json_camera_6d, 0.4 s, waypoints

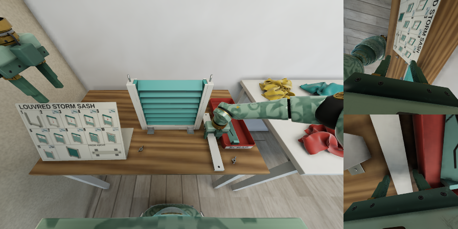R 226 126 652, 0 64 76, 100 0 0, 62. L -336 -65 315, 0 64 77, 0 -77 64, 53. Base. Head 0 50. Camera 1321, 0 -64 -77
{"right": {"position": [0.226, 0.126, 0.652], "rotation": [-0.001, -0.764, 0.645, 1.000, 0.001, 0.002], "gripper": 0.062}, "left": {"position": [-0.336, -0.065, 0.315], "rotation": [-1.000, 0.002, 0.000, -0.002, -0.766, 0.643], "gripper": 0.053}, "base": [0.000, 0.000, 0.000], "head": [-0.002, 0.873]}

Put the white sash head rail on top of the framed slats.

{"right": {"position": [0.226, 0.129, 0.656], "rotation": [0.000, -0.765, 0.643, 1.000, 0.002, 0.002], "gripper": 0.027}, "left": {"position": [-0.336, -0.065, 0.315], "rotation": [-1.000, 0.004, 0.002, -0.001, -0.770, 0.638], "gripper": 0.053}, "base": [0.000, 0.001, 0.000], "head": [0.001, 0.872]}
